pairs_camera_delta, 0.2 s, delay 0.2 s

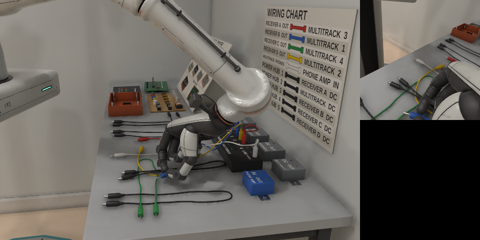R -32 137 813, -36 93 11, -50 -29 81, 0, tips 25 52 155, 26 79 157, 9 61 94, -14 58 84, -30 58 76. Base. Camera 422, 0 -94 -34

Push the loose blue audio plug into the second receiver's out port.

position x=+0 y=-5 z=-2 rotation rx=+0.0 ry=+0.0 rz=+0.1 grip=+1 thumb thumb_x=+1 thumb_y=+9 thumb_z=-4 index index_x=+1 index_y=-9 index_z=-4 middle middle_x=+0 middle_y=+2 middle_z=-2 ring ring_x=+0 ring_y=+2 ring_z=-2 little little_x=+0 little_y=+0 little_z=-1 | base forward=+0 left=+0 turn_left=+0.0
